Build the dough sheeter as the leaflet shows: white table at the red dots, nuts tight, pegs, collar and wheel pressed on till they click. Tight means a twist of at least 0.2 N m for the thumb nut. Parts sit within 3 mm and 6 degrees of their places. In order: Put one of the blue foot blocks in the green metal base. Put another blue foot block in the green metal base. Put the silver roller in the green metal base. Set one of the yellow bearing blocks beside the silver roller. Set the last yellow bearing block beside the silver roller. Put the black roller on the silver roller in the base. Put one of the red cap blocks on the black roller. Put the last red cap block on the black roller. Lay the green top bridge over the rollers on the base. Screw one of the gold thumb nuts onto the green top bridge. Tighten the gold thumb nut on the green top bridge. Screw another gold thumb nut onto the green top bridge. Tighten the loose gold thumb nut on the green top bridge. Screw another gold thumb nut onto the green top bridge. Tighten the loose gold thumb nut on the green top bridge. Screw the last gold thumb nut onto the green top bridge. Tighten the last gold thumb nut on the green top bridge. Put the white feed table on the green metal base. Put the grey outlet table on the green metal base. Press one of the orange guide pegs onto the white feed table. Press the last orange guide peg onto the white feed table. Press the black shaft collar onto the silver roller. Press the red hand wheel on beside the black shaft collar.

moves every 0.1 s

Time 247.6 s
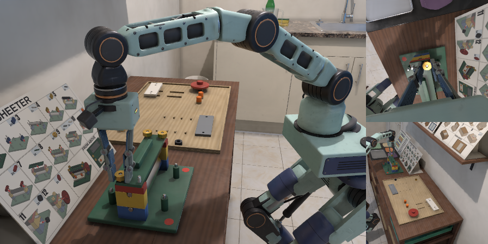C526 R466603396501600501401500513024e542533439

hold
hold
R500496499499514500500
R500496499499526500500
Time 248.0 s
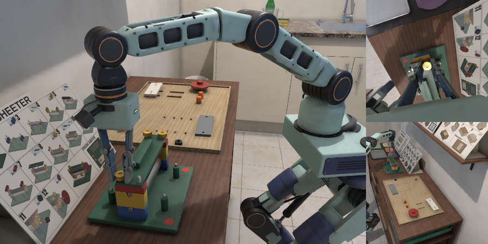C526 R466602396501600500403501525024e542533439

R500496499499521501500
R500497500500509501500
hold
hold
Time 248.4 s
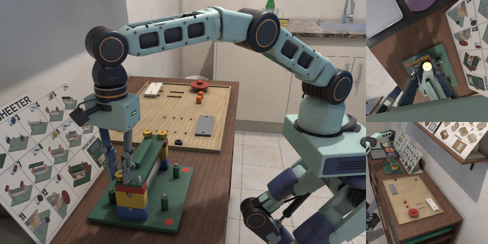C526 R466602395500600500407500536025e543532438

R501497500500501500515
R501497500500501500512
R501499501
hold
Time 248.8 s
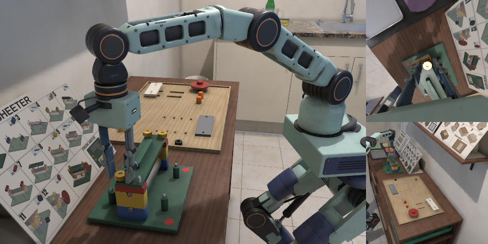C526 R466601395500600500407500537037e543532438

hold
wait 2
R500501500
R500502500
R500502500
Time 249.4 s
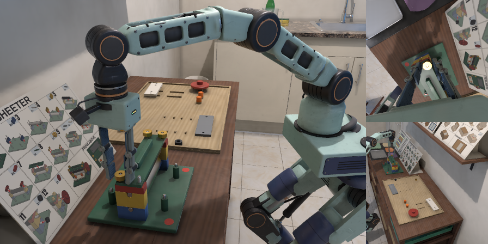C526 R466602395500600500407500537037e543532438

hold
hold
R500485501
R499471505500497500500
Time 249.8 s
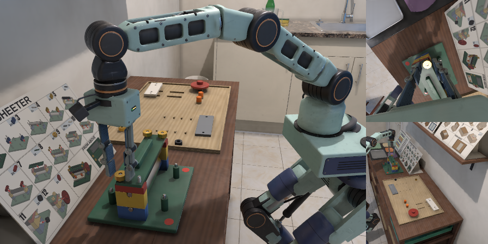C526 R466598396500600500407500536037e543532438

R496470521500486500500
R492480539500475500500
R490495549500469500500
R489505552501466500507
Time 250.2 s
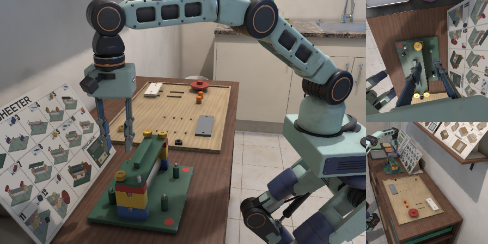C526 R463591410500600500400500506037e543526447

R489510552501466500500
R489510554501465500500
R490510553500465500500
R489511552500465500500e495496532
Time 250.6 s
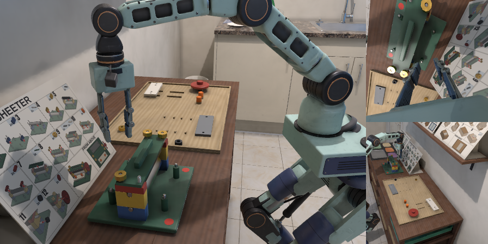C526 R458597435500600500414500450044e542522459

R489510553501465500500e494499532
R489510554501465500500
R489511553501465500500
R489511552501466500500
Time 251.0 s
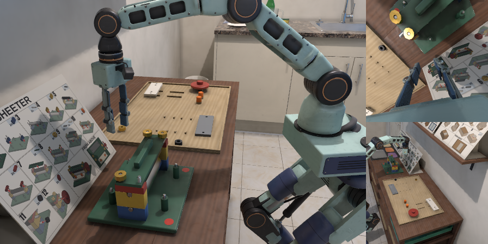C526 R453601458500600500450500413044e539522473

R490510553500466500500
R490510554500466500500
R490510552501466500500
R489511552501465500500
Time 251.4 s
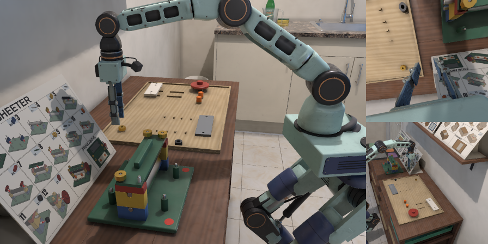C526 R449605478500600500493500400044e536527484

R489511554501465500500
R489511554501465501500
R490511551501466501500
R490512546500469500500
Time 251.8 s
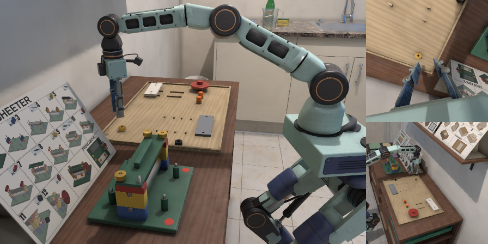C526 R443610503499600500549500413044e532536495

R493517533500478500500
R496520516501489500500
R499511505501496500500
hold
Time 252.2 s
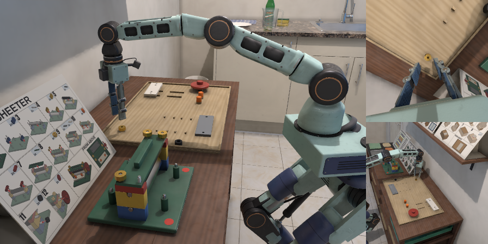C526 R442616510500600500562500421044e529545499

hold
hold
R499500499
hold
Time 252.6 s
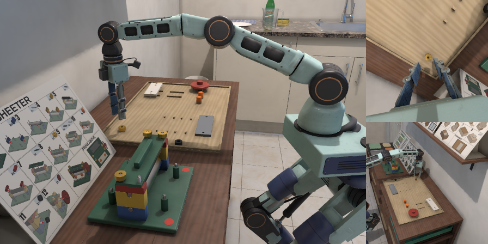C526 R442616510500600500562500421044e529545499

R502506500
R506516499
R506523499500499501500
R504525499
